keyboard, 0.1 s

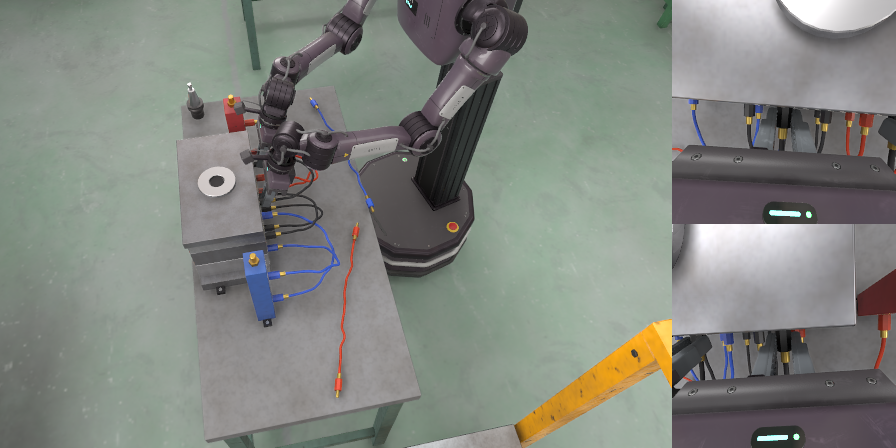R -189 1151 926, -30 91 -30, -20 24 95, 16. L -164 1149 798, -33 93 -17, -19 11 98, 16. Base. Camera 1348, 1 85 53, 100 -1 0

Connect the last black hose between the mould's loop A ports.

R> x16 L> x16 B 1 0 0.0
